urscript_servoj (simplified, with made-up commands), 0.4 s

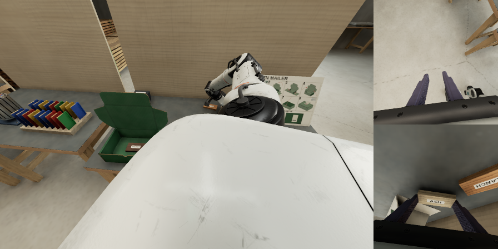R joints 64 90 -119 53 -98 57 -64, 66 -860 812, -48 -43 -77, 67 -75 0, 99. L joints 146 77 -114 126 -74 97 -128, 368 328 1135, 28 0 -96, 6 -100 1, 40. Torso joints 387. Base. Head -70 44. Camera 98 -77 1360, 24 -67 -70, -94 -34 0
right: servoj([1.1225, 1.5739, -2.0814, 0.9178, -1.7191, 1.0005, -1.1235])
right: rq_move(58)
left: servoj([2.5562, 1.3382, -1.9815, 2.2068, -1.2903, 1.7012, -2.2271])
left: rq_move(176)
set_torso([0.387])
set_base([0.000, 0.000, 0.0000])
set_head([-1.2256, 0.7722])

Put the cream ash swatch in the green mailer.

right: servoj([1.2201, 1.7790, -1.8377, 1.4085, -2.0242, 1.3544, -0.9035])
right: rq_move(88)
set_head([-1.2232, 0.7723])
